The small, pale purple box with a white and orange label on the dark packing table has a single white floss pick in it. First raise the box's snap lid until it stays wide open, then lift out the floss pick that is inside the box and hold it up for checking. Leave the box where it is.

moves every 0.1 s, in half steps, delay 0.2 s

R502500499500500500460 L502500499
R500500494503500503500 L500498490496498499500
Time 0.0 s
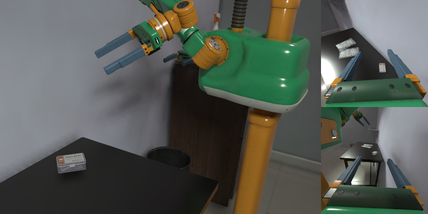C521 R518571576450508414414500551080e587580598 L465541435417550473460481589080e497505498

R496500484506500508500 L497496472488496499500
R491500471511498513500 L492496449478494497500
R485500459516498516500 L489494429468492494500
R483500452520498519500 L485492418463490493500
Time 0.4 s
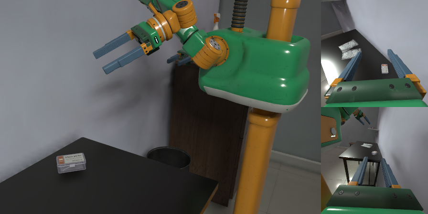C521 R517571574449508414414496550040e587581597 L465540431418549469458486590080e497505497

R483502451519498521500 L486490416463488493500
R483502452519498521500 L486488416463484493500
R483500452519498521500 L486488416463482493500
R483500454517498521500 L488492417465478491500
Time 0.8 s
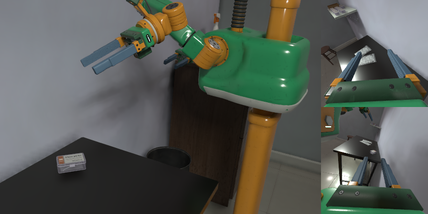C521 R513571564449513415415477547040e586583595 L461539415424544452452511587080e492510492

R483500452519498521500 L490496417467476490500
R483502452520498519500 L493504422474472489500
R483500452519498521500 L495516429481468487500
R483502454519498521500 L498532442489466485500
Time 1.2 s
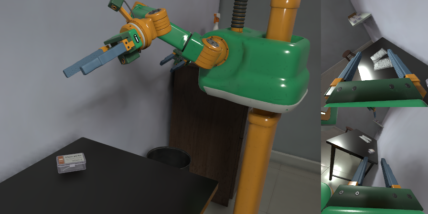C521 R509571555449517416418460542040e583585592 L458537400433536435443531576080e487518488

R483502454519498521500 L502548459500468482500
R484502455520498519500 L503560480513470481500
R484500455519498521500 L502568500521474481500
R483500454519498521500 L499570520525482482500
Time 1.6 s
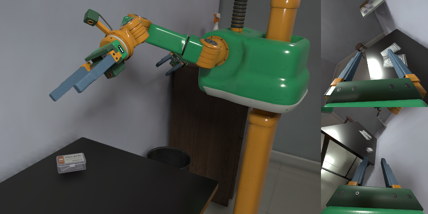C521 R505572545447521418425443534040e579587589 L457544387454537420432543559080e484526486

R483500454519498521500 L497570536531488483500
R483500454519498521500 L495568546535492484500
R483500454519498521500 L495566554537496484500
R483500454518498519500 L493560562539500485500
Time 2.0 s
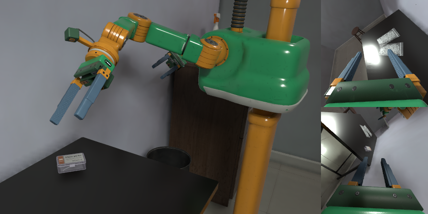C521 R500572534445525421435427522040e575588586 L456560391472559424430542558080e484525486

R483500454520498519500e472504472 L489552569541502485500
R483500454519498521500 L487546575540506487500
R483500454519498521500 L486540579537510491500
R483500454520498519500 L484532582539512493500
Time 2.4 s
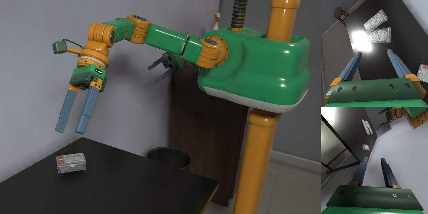C521 R496572526443528423445417511040e569588581 L453571402480577440433534566080e483526486

R483500454520498519500 L483524584539514493500
R483500454519498521500 L485518587539516493500
R483500454519498521500 L485514587538518495500
R483502454520498519500 L485506587538520497500
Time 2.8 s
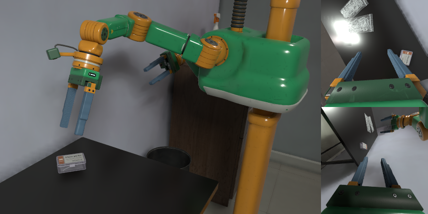C521 R492572515439530426460409496040e564588576 L449579421482592467442517579080e484524486

R483502454520498519500 L486498587537520499500
R485500461516498518500 L486492587537522501500
R489500470513500514500 L487486585536522503500e508478484
R494502482508500508500 L489486576533520502500e509482482
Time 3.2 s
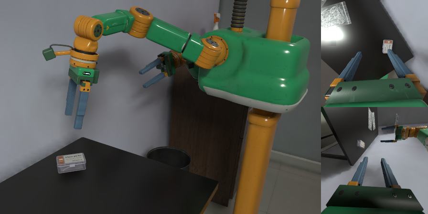C521 R488572505436531430474405482040e558587571 L446580438482598493453497588080e485521485

L494488558524516502500
L497492536516510502500
hold
hold
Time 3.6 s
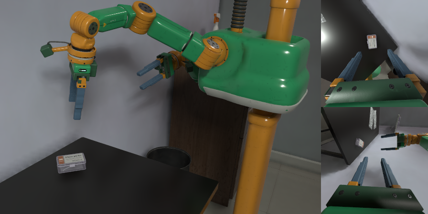C521 R486572502435531431479405478040e556586568 L444578452482597514464480591080e486518484

L504498501
hold
hold
hold
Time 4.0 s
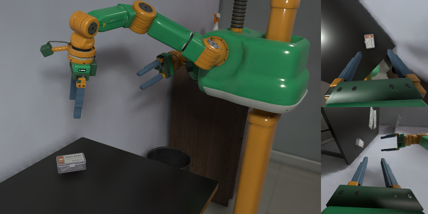C521 R486572502435531431479405478040e556586568 L444578453482597517465478591080e487517483

hold
R504500501
L504498501
hold
R504498501
L504500501
R504500501
R502510500e498506501 L504508501e499510496
R502524500e498522501 L504524501e499526496
R502538500e498538500 L502540500e499542496
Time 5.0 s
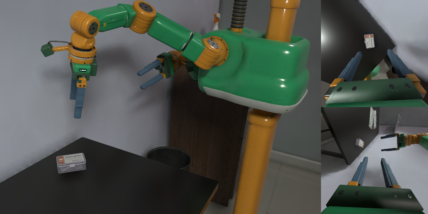C521 R486572502435531431479405478040e556586568 L444578453482597517465478591080e487517483

R504552501e502548499 L502552500e497552497
R502556500e506550500 L502554500e496554499
R504552501e502546499 L504548501e499550498
R504544501e498542500 L504542501e499546498
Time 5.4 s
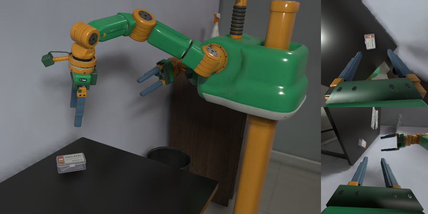C521 R486580502435531431479405478040e557593568 L444586453482597517465478591080e487524483

R504542501e498542500 L504542501e499546498
R502544500e498542500 L504544501e499546498
R502544500e498542500 L504544501e499546496
R502538500e494540499 L502538500e499544496
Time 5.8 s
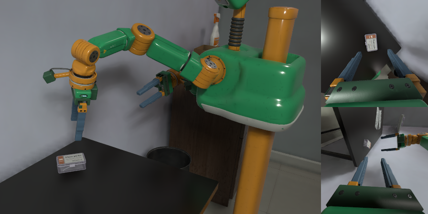C521 R486589502435531431479405478040e558603568 L444595453482597517465478591080e486534484

R502528500e488536497 L502526500e501540494
Re491520496 L504512501
hold
hold
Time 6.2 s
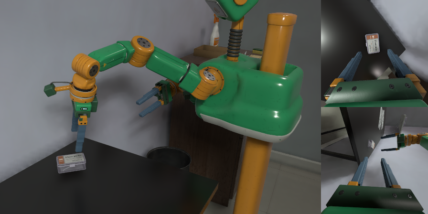C521 R486598502435531431479405478040e557612568 L444604453482597517465478591080e487543483

L502500500
hold
L502500500500506502500
L502500500494536507500
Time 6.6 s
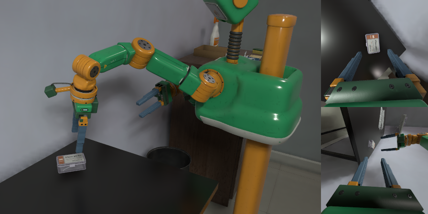C521 R486598502435531431479405478040e556612568 L444604453482597517465478591080e487543483

L504498501488568514500
L504498501484594516500
L504500501481606520500e506490493
L502500500478612521500
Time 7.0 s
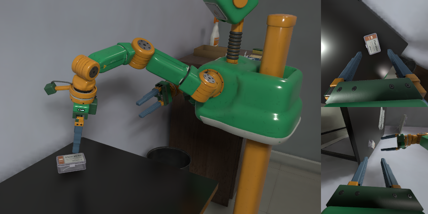C521 R486599502435531431479405478040e556613568 L444604453482597517489480597080e487543483

L502498500478610521500
L502498500478612521500e506490491
L503500503481614520500
L504500501481612520500
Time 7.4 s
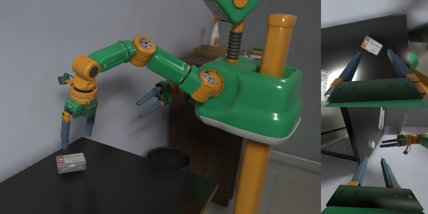C521 R486598502435531431479405478040e557612568 L444604453482597517554495584080e488541482

L502500500480612522500e507490489
L502498500480610522500
L504498501478612521500
L504500501478612521500e507490487
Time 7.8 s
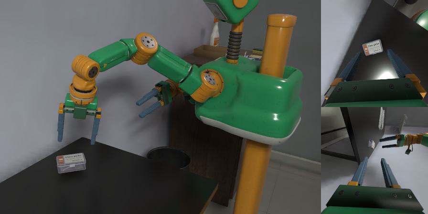C521 R486598502435531431479405478040e556612568 L444604453482597517598517508080e489539480

L503500503481610520500
L502498500481600518500
L502498500484588516500e507494487
L504498501489556510500
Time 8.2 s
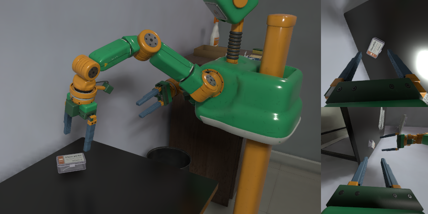C521 R486599502435531431479405478040e557612568 L444604453482597518570525433080e491536478

hold
hold
L502500500
hold
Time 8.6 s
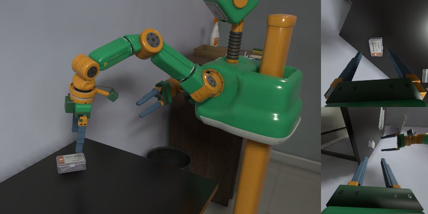C521 R486599502435531431479405478040e556613568 L444604453482597517535523409080e492535476

L502504500
L503522503
L504544507
L504560509
L502566509
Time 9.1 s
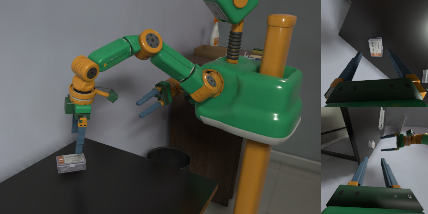C521 R486599502435531431479405478040e556613568 L444606453483597517535522409080e492536477

L498560510e487524493
L496548509
L496530507
L499516504
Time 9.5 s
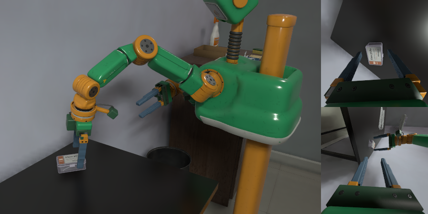C521 R486599502435531431478405478040e556613568 L444619455483597517535522409080e489540477

L501506502
hold
hold
L502502500502500500460
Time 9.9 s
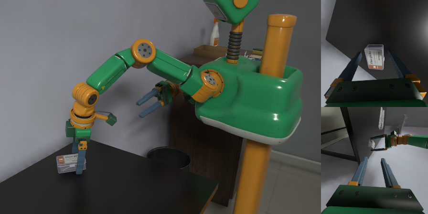C521 R486598502435531431479405478040e556613568 L443623456482597517535522409080e488542477

L502502500502500500460
L502500500500500500460
L504498501500500500490
L504498501500500500490
